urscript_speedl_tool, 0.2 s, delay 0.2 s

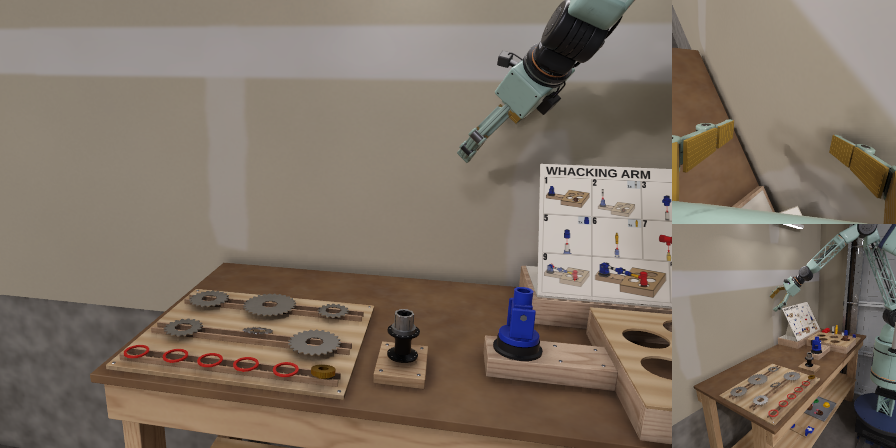R 354 147 1260, -19 64 75, 73 -42 54, 175. Base. Camera 519, 0 27 96, 100 -1 0

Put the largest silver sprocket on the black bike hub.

speedl(in_tool([0.133, -0.318, 0.033, 0.52, -0.06, 0.15]), a=5)
rq_move(1)
set_base([0.000, 0.000, 0.00])
